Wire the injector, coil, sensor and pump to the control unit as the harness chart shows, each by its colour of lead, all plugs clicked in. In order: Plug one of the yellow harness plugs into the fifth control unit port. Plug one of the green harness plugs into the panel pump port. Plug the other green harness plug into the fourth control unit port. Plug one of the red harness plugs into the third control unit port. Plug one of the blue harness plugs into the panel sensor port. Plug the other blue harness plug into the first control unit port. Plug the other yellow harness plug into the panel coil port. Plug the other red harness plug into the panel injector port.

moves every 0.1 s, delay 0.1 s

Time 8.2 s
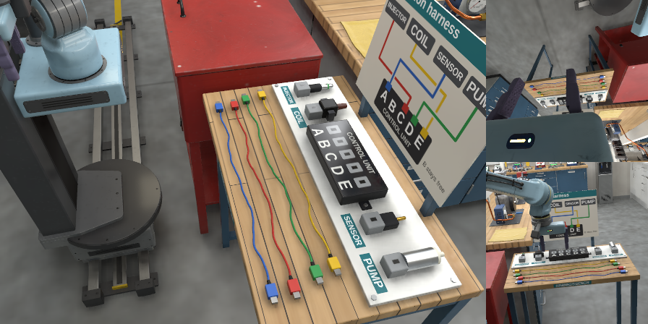C547 R402600407500600501476499597072e391531486

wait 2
R501500501 B500499498
R502500502500499500500 B500499497
R503500503 B500498495
R504500505500499500500 B500498494
R505500505500498500500 B500497492
R505500506500498500500 B500497491
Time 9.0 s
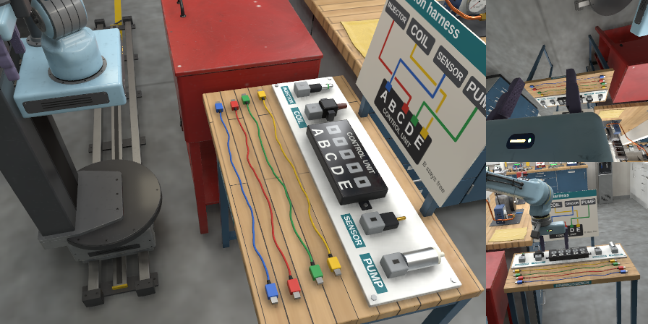C547 R402600408500600501476499597072e390531486

R506500506500498500500 B500496489
R507500507500498500500 B500496488
R508500508500497500500 B500495486
R508500509500497500500 B500495485
R509500510500497500500 B500494484
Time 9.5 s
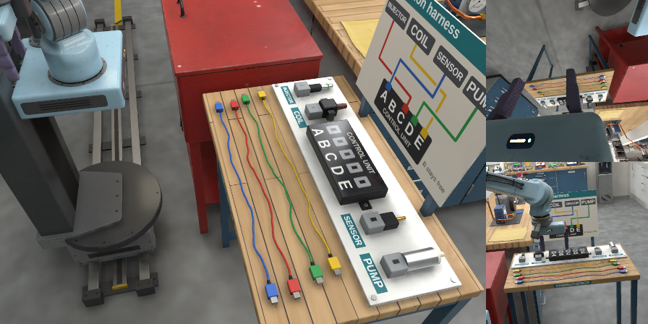C547 R402600408500600501476499597072e389530486

R510500511500496500500 B501494483
R510500511500496500500 B501494482
R511500512500497500500 B500493481
R509500512500496500500 B500492479
R511500512500496500500 B501492479
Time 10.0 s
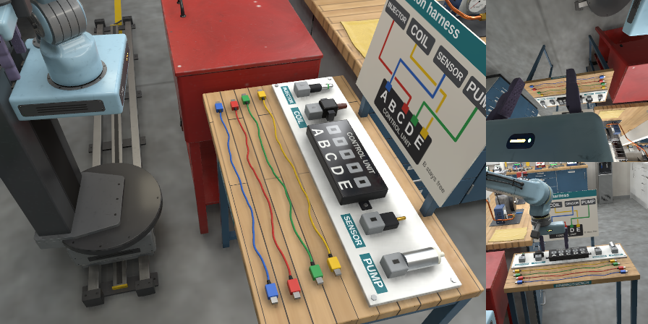C547 R402600408500600501476499597072e386529485

R512500514500496500500 B502492478
R512500514501496500500 B501492478
R511500514501495500500 B501492477
R511500514500495500500 B502492476
R513500515500495500500 B501491476
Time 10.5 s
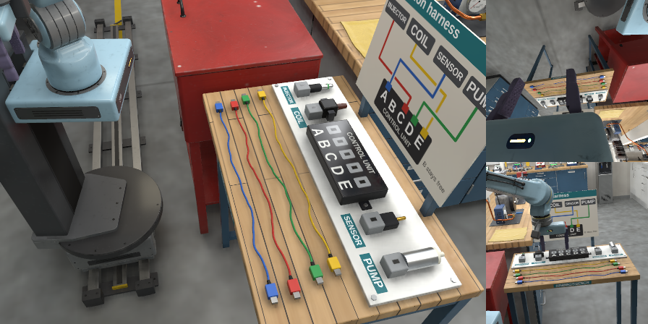C547 R402600407499600501476499597072e383529484

R511500514500495500500 B501491476
R510500514500496500500 B503492476
R513500516500496500500 B503492475
R511500515500495500500 B502491476
R509500514500495499500 B502491476
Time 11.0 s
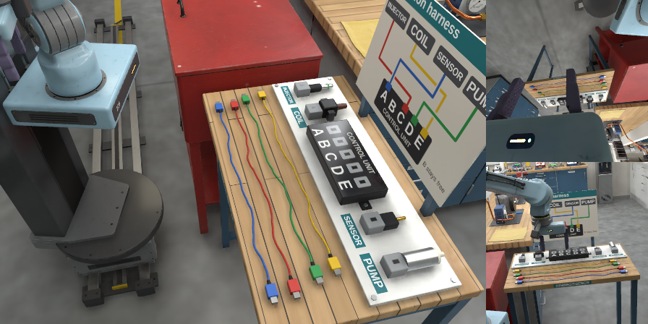C547 R402600408499600501476499597072e380528483

R512500514500495500500 B502492476
R511500514500495500500 B503492476
R510500513500496500500 B503492477
R510500512500496500500 B503493478
R508500512500496500500 B503493479
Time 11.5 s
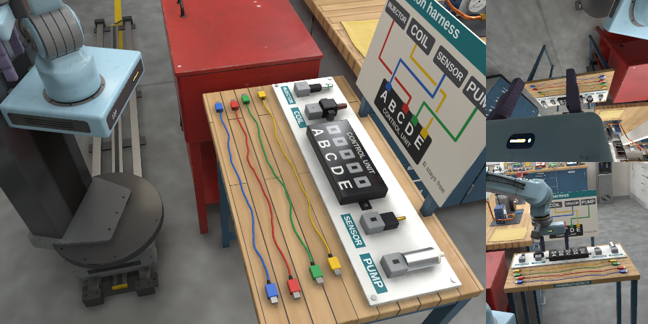C547 R402600407499600500476499597072e377529482

R509500513500496500500 B502493480
R508500511501496500500 B503493480
R508500512501496500500 B503494481
R508500510500496500500 B503494482
R506500509500497499500 B503495483
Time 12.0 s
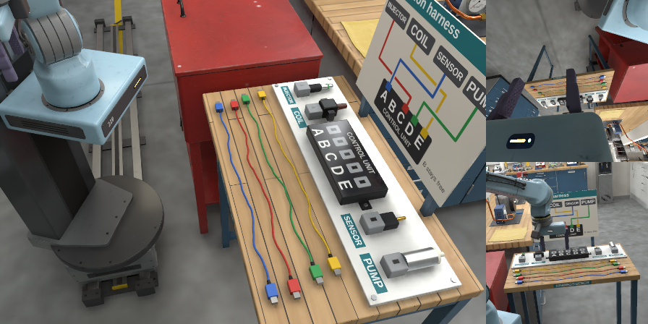C547 R402600407499600501476499597072e375529481

R507500509500497500500 B502495484
R506500508500497500500 B502496486
R504500507500498500500 B503496487
R506500506500498500500 B502496489
R503500505500498500500 B502497490
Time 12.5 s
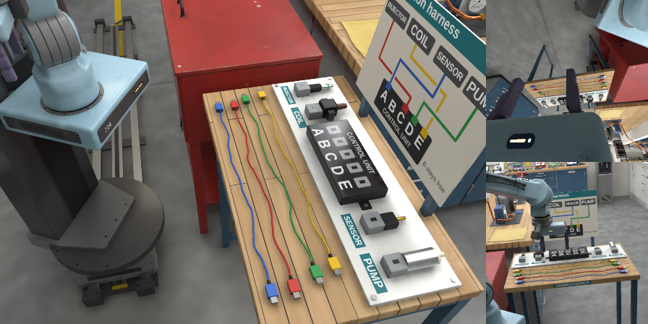C547 R402600407500600501477499597072e374529481

R503500505500498500500 B501498491
R504500505 B500498493
R501500502500499500500 B501499495
R502500501 B501500496
R502500501 B500500497
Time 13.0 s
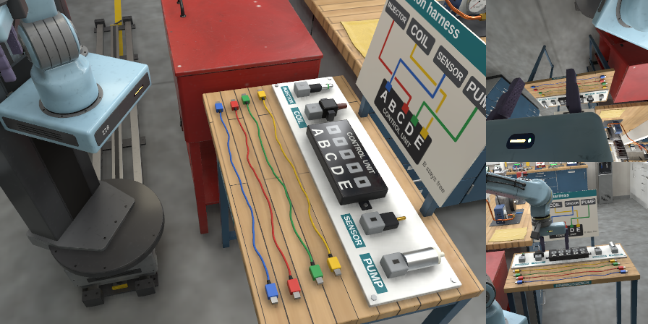C547 R401600407500600501477499597072e373529481

hold
hold
hold
hold
hold
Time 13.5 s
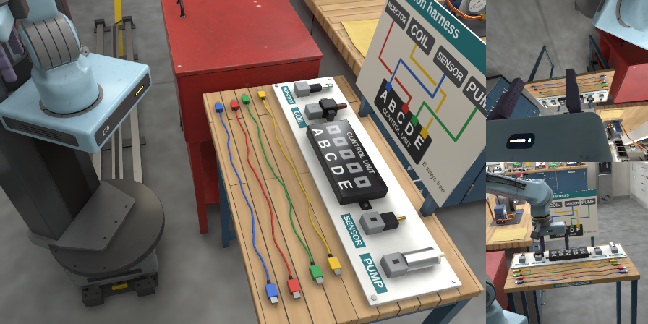C547 R401600407500600501477499597072e373529481

R500504500e500504500
R500512500e500512500
R500519500e500519500
R500524500e500521499
R500526500e501521499
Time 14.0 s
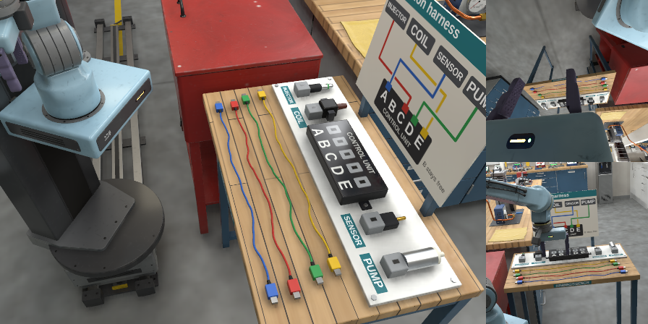C547 R401606407500600501477499597072e373534481

R500524500e501521499
R500520500e500521500
R500519500e499520500
R500520500e500520500
R500519500e500520501
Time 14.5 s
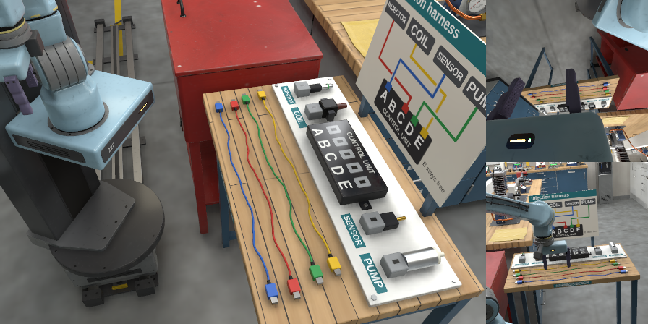C547 R401619407500600501477499597072e373545481

R500514500e499520502
Re499513501
hold
hold
hold
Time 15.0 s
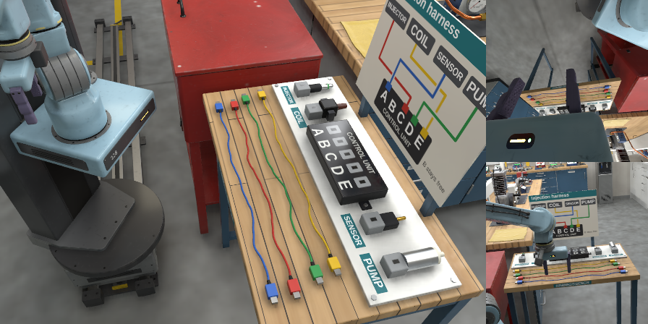C547 R401623407500600501477499597072e373553481

hold
R507503498500502499460
R516505495499505498460
R530509491498509497460
R542512487497513495464
R551516483496516494500
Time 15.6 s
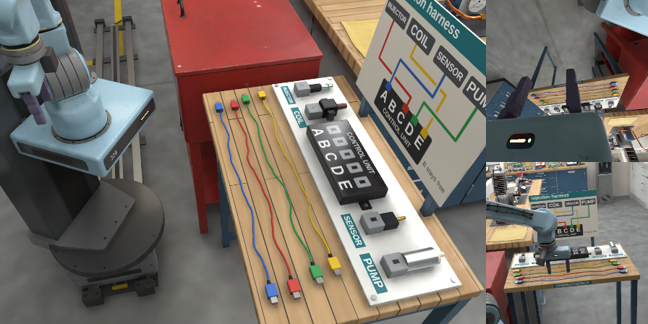C547 R408626405502600499484501599052e376553478

R553516483496517493500
R554516483496517493500
R555516482495517493500
R555516482495517493500
R555516483496518493500
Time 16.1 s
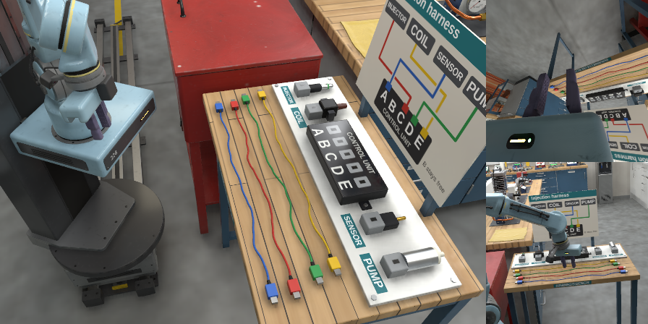C547 R437635396512599490516508598028e389552464

R556516482496518493500
R557516481495518493500
R556516482495518493500
R555516482495518493500
R554516482495517493500
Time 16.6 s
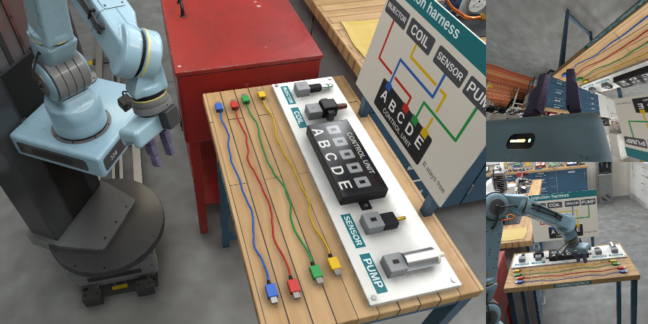C547 R468644386518596477549512586028e407557450

R555516482496517493500
R554515482496517493500
R554515482495518493500
R555516482495518493500
R556516481495518493500
